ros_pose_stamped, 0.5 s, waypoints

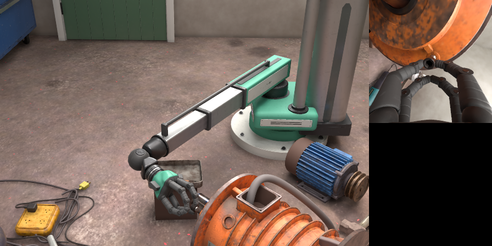R 402 906 291, -71 67 -22, -38 -10 92, 16, tips 19 -18 147, 18 14 144, -18 4 143, -18 -6 143. Camera 349 1907 1184, 6 -86 -51, -100 -6 -1
pose: {position: {x: 0.4018, y: 0.9062, z: 0.2908}, orientation: {x: 0.426, y: -0.653, z: -0.608, w: 0.147}}
gripper: {position: 0.0159}
thumb: {thumb_x: 0.0186, thumb_y: -0.0178, thumb_z: 0.1466}
index: {index_x: 0.0184, index_y: 0.0141, index_z: 0.1435}
middle: {middle_x: -0.0184, middle_y: 0.0041, middle_z: 0.1433}
ring: {ring_x: -0.0184, ring_y: -0.0057, ring_z: 0.1429}

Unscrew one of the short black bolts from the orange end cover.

pose: {position: {x: 0.3917, y: 0.8982, z: 0.2995}, orientation: {x: 0.665, y: -0.382, z: -0.624, w: -0.149}}
gripper: {position: 0.0012}
thumb: {thumb_x: 0.0191, thumb_y: -0.0034, thumb_z: 0.1411}
index: {index_x: 0.0184, index_y: -0.0005, index_z: 0.1388}
middle: {middle_x: -0.0184, middle_y: -0.0099, middle_z: 0.1364}
ring: {ring_x: -0.0184, ring_y: 0.0083, ring_z: 0.1359}
